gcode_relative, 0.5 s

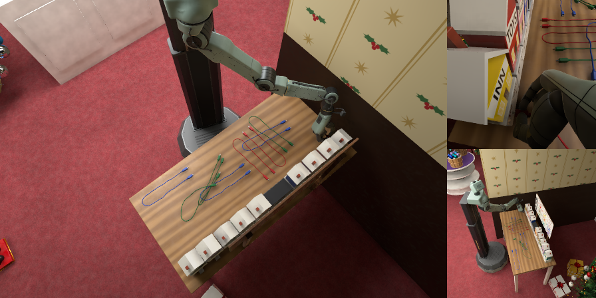R 526 562 28, 43 45 -78, 19 -89 -41, 1, tips 20 41 129, 25 67 132, 8 55 76, -14 52 67. Base. Camera 989 -143 1485, -37 8 -92, 31 95 -4

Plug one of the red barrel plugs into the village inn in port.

G91 G1 X10.3 Y4.3 Z0.3 A0.1 B0.4 C0.0 S0.0
